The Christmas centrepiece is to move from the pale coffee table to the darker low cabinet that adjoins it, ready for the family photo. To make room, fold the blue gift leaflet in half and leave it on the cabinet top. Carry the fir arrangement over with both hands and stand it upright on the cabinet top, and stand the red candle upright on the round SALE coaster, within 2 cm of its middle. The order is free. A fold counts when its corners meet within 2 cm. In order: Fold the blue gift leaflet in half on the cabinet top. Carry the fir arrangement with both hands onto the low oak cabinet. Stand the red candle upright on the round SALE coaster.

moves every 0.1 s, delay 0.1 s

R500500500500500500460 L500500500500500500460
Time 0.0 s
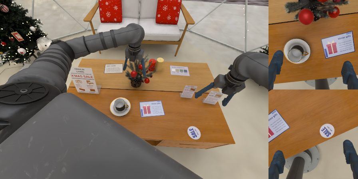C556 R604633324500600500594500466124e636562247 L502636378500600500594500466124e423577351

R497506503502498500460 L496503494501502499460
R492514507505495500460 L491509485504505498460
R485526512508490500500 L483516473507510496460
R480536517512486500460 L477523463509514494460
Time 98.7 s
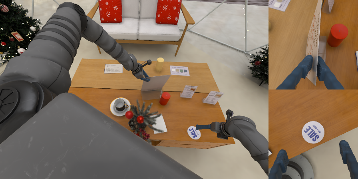C556 R617680294507598519594500467110e629604201 L529667387554583516509513401003e445547360

L489479515502497499500e479492497
L482482517503491498500e452515492
R499500501 L474486520505485498500e432536486
R493503509503498500500 L466488523507481498500
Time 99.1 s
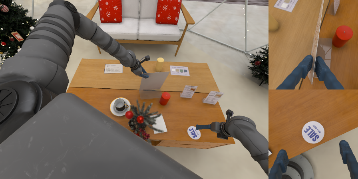C556 R617680294507598520594500467110e629604201 L525661391552583521515515402003e439545359

R485506518507495499500 L462488527509478497500
R475510529511492499500 L461488527509477497500
R468513537514490499500 L462490526509477497500
R464515543515489499500 L464492524507477498500
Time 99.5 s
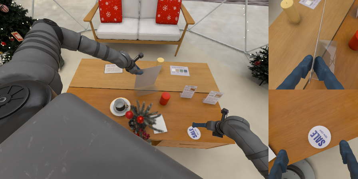C556 R612682301506596527596502472110e627606202 L513658399546579539538522410003e419557354

R463515545516488498500 L467493522506477499500
R462515545517488498500 L468495520504477500500
R461515545517488498500 L470497518502477500500
R461515545517488499500 L470498517501476500500
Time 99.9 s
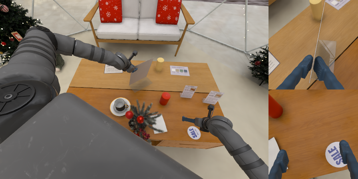C556 R600687315503590544599504486110e620614206 L502656406534577554560527424003e412562350

R462515546517488499500 L470498518501476500500
R462515545518488499500 L470498518502476501500e504502501
R461515544518488498500 L470499517502477501500e506501503
R461515544518488498500 L470499517502477501500
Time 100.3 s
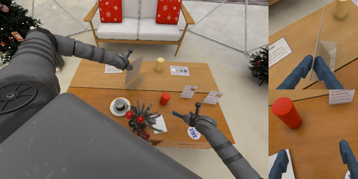C556 R587692330497580560600504500110e612620212 L492656412518577561578527443003e412563349

R462514543517488498500 L470499516501477501500
R466513539515489499500 L470499517501477501500
R472510532512491499500 L471498516501476501500
R481507520508494500500 L470498516501476501500
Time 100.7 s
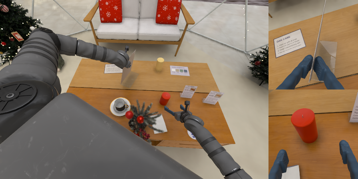C556 R575697344489568572599501513110e604625219 L482656417500577564589529465003e414564350

L470498515501476501500
R497501504502499500500 L470498513502477502500
L470498509502477502500
L469499504502477502500e510501504
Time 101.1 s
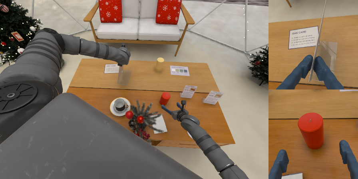C556 R572698347487564575599500517110e601626223 L473656422482577562595530490003e417565352

L469499500501476501500
L470498497501476501500
L469498494501476502500
L469498492501477502500
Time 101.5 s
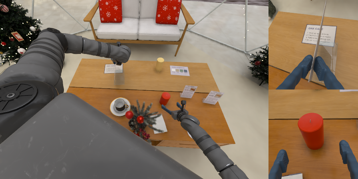C556 R572698347487564576599500517110e601626223 L462656422466576555594531516003e420565353

L469498490501477502500
L469498490501477502500
L469498489501476502500
L469499489501476502500
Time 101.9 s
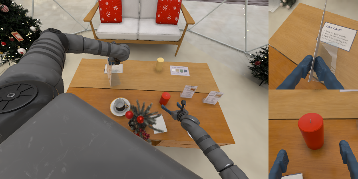C556 R572698347487564576599500517110e601626223 L452655419451576544586532540003e421566353

L470499489501476502500
L470499489501477502500
L470498490501477502500
L469498489501477502500e505498502
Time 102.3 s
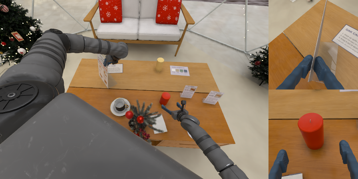C556 R572698347487564576599500517110e601626223 L442655415441575529572533562003e422566353

L470498489501476502500
L470498489501476503500
L470499490500476502500
L470500491501477502500
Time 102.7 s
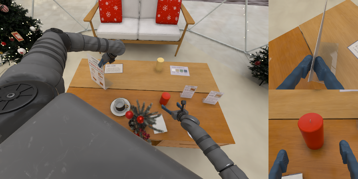C556 R572698347487564576599500517110e601626223 L432655412434574513552533579003e422566353

L470502491501477502500
L469505492502477504500
L468507493502477504500
L467510495503477505500
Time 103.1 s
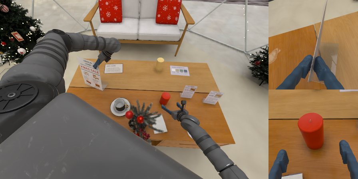C556 R572698347487564576599500517110e601626223 L422656409431573495529533590003e423567354

L469511496503478504500
L478508497502485503500
hold
L496501499
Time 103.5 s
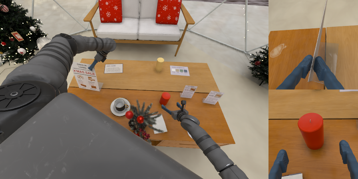C556 R572698347487564576599500517110e601626223 L413659408432571481507532595003e428571354

hold
hold
hold
hold
L497504500500498501500
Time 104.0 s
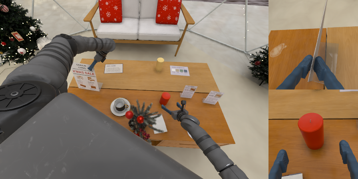C556 R572698347487564576599500517110e601626223 L412660408432571481506531595003e428572354

L495509499501497501500
L495514499
L498515500
L499513500501501501500
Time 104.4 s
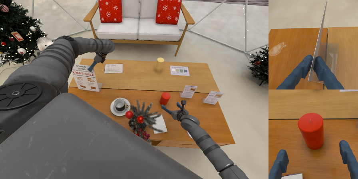C556 R572698347487564576599500517110e601626223 L411663407432571480504531595003e429574354

L500511500
hold
hold
hold
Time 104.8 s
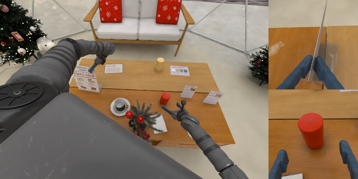C556 R572698347487564576599500517110e601626223 L411666408432571481504530595003e431576353

hold
L500499500500500501500
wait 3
R499504505 L500499500500500501540
R499508510 L500500500500500500540
R497513516 L500500500500500500540
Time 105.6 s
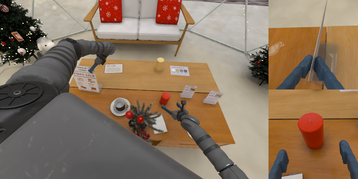C556 R572698348487564576599500517110e601626223 L411666408432571481505530595003e431576353

R497517520 L501499500500500500540
R496518524 L506495501500500500532
R496518526 L513489503
R496516525 L521480505
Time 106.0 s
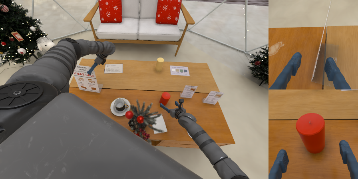C556 R571703354487564576599500517110e597626231 L411666408432571481505530595055e431576353

R496514525 L526474505500500499500
R496511523 L527470501500502499500
R496508523 L525471495500505498500
R496506522 L520475488501511496500
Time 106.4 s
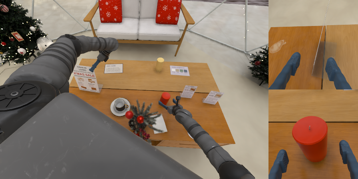C556 R569708362487564576599500517110e592625242 L419658409432571482505530595056e431572355

R497505522 L514479482502516495500
R497504520 L509483475502520494500
R497503517 L507486470502521493500
R499501511 L506487468502522492500
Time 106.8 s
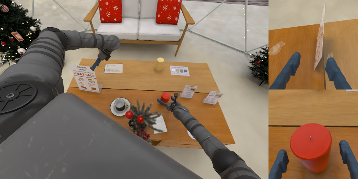C556 R568710369487564576599500517110e587621251 L425651404434575494522527594056e418564352

R500500506 L506488467502522492500
L507488467502522492500
L507488467502522493500
L506487467502522493500
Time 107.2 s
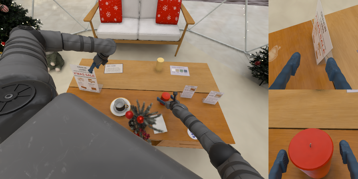C556 R568710372487564576599500517110e585619256 L427646394441580512547521586056e402559344

L506487467502522493500
L506487467502522492500
L507487467502522492500
L507487467502522492500
